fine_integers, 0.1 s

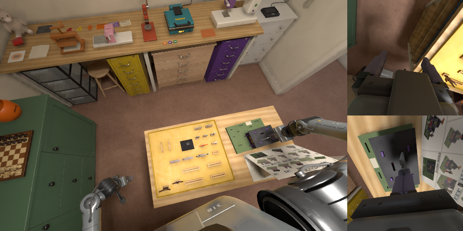R 117 -713 179, 0 0 -100, -99 13 0, 5. L 241 300 158, 0 0 -100, 7 -100 0, 93. Base. Head -23 69. Camera 211 -22 1051, 33 -14 -93, -39 -92 0
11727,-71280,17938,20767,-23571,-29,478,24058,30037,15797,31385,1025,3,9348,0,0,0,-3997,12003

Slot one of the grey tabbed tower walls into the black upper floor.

11710,-71340,17537,20768,-23564,-15,18,24056,30017,15796,31382,1026,3,9348,-2,-17,0,-3994,12003
